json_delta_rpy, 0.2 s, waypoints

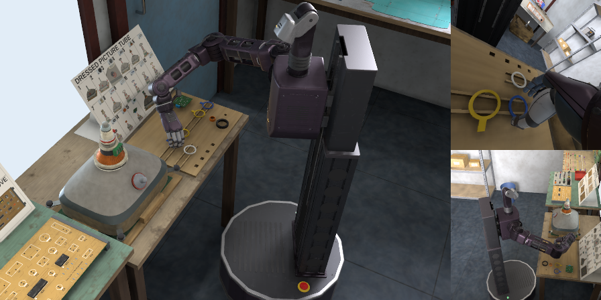R 442 -105 739, 2 4 -100, -57 82 2, 52, tips 12 7 105, 18 71 106, 3 71 105, -11 72 102, -23 74 92. Base. Camera 255 1304 2067, 0 -72 -70, -100 -3 3

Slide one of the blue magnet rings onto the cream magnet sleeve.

{"arm": {"position": {"x": 0.3, "y": 0.1, "z": -11.0}, "thumb": {"thumb_x": 0.1, "thumb_y": 0.5, "thumb_z": 0.0}, "index": {"index_x": 0.0, "index_y": 0.1, "index_z": 0.0}, "middle": {"middle_x": 0.0, "middle_y": 0.2, "middle_z": -0.3}, "ring": {"ring_x": 0.0, "ring_y": 0.5, "ring_z": 0.0}, "little": {"little_x": 0.1, "little_y": 0.0, "little_z": 0.0}}, "base": {"forward": 0.1, "left": 0.1, "turn_left": 0.0}}
